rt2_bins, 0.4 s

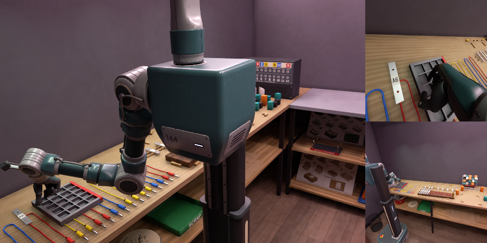R 191 -616 52, 21 -2 -98, -75 -64 -14, 18, tips 17 24 107, 17 70 108, 6 44 74, -10 41 66, -21 39 60. Base. Camera 578 393 670, -73 -59 -34, -61 79 -6

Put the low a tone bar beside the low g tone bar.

0 148 113 122 124 138 71 206 128 128 128 128 128 128 128 128 128 128 128 128 128 128 128 128 128 128
